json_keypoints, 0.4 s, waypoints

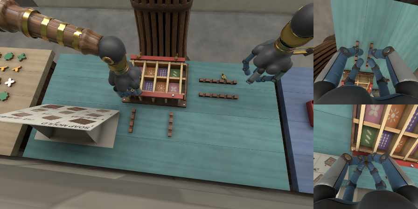R 514 -76 943, 0 0 -100, 54 84 0, 12, tips 0 -15 178, 17 0 178, 0 16 178, -15 0 178. L 424 452 988, 0 0 -100, 59 81 0, 28, tips 0 24 179, 24 0 179, 0 -23 179, -24 0 179. Base. Camera 804 115 1604, -32 -9 -94, -11 99 -6
{"right": {"points": [514.5, -76.2, 1062.7, 505.5, -89.1, 942.6, 522.9, -62.3, 942.7], "thumb": [0.0, -15.1, 177.9], "index": [16.9, -0.2, 178.1], "middle": [0.0, 16.5, 178.0], "ring": [-14.6, -0.2, 177.7]}, "left": {"points": [423.7, 452.4, 1107.7, 438.0, 471.2, 987.7, 409.9, 432.6, 987.8], "thumb": [0.0, 23.9, 179.1], "index": [23.9, 0.0, 178.8], "middle": [0.0, -23.4, 178.6], "ring": [-23.6, 0.0, 178.9]}, "base": [0.0, 0.0, 0.000]}

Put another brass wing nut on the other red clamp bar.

{"right": {"points": [514.9, -78.3, 1062.1, 509.2, -86.2, 942.1, 520.1, -69.4, 942.1], "thumb": [0.0, -8.4, 174.4], "index": [6.2, 0.3, 172.5], "middle": [0.6, 6.0, 172.5], "ring": [-5.7, -0.2, 173.6]}, "left": {"points": [424.2, 449.4, 1107.7, 438.6, 468.2, 987.7, 410.4, 429.5, 987.8], "thumb": [0.0, 23.6, 179.2], "index": [24.8, -0.2, 178.6], "middle": [0.0, -23.3, 178.6], "ring": [-23.8, 0.3, 179.5]}, "base": [0.0, -0.1, 0.000]}
